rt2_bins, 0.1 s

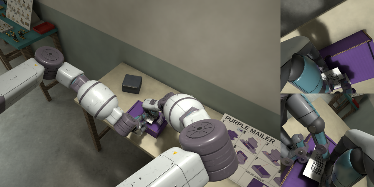R 785 6 886, 21 2 -98, -4 100 1, 5, tips 20 40 153, 24 76 155, 9 55 93. L 732 4 901, 96 9 -26, 24 20 95, 3, tips 21 -41 153, 24 -75 153, 9 -53 89. Base. Camera 224 -346 1809, 52 41 -75, 64 -76 3

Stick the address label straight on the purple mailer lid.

0 128 128 128 128 128 128 240 128 128 128 128 128 128 128 128 128 126 128 128 128 128 128 237 128 128 128 128 128 128 128 128 128 128 128 128
